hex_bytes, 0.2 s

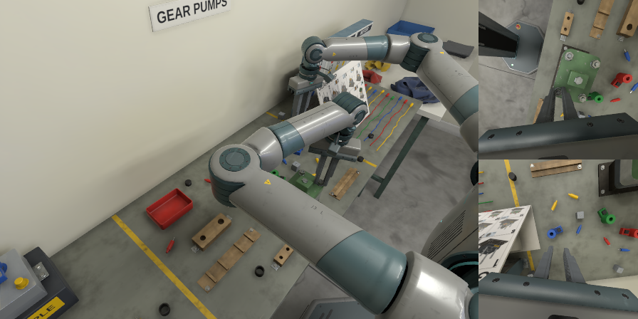R 259 606 898, 0 100 0, -84 0 -54, 27. L 281 620 568, 0 100 0, -96 0 28, 16. Base. Camera 777, 3 69 72, 100 -4 0

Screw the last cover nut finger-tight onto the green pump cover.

800800800800800800CAA8017F8804816800BC1FFF800800800
